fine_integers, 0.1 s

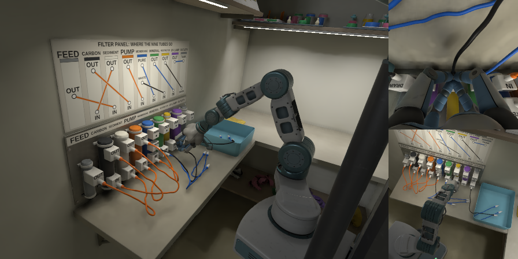R 646 -8 939, 61 18 -78, 32 83 44, 3, tips 0 -14 156, 15 0 156, 0 8 153, -8 0 153. Base. Camera -102 664 1472, 64 -65 -40, -68 -72 8
64581,-845,93889,6177,24386,4549,268,0,-1415,15601,1457,0,15609,0,753,15305,-830,0,15310,0,0,0

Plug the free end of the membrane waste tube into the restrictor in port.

65196,-705,93976,6180,24436,4527,0,0,1977,12969,-3330,0,11106,0,-3231,11361,3183,0,11359,0,0,2
